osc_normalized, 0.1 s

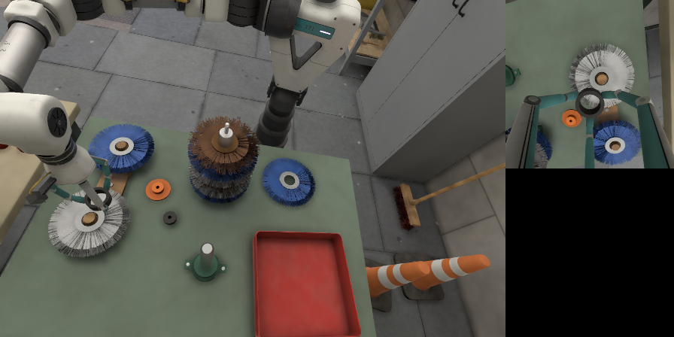R 582 -406 142, -1 1 -100, -57 -82 0, 49, tips 0 -31 199, 27 16 199, -26 15 200. Base. Camera 785 -73 782, -54 3 -84, -22 96 17

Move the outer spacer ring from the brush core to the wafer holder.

[0.038, -0.049, -0.086, 0.000, 0.000, 0.000, 0.61, 0.000, 0.000, 0.000, 0.000, 0.000, 0.000, 0.000, 0.000, 0.000, 0.000, 0.000, 0.000]
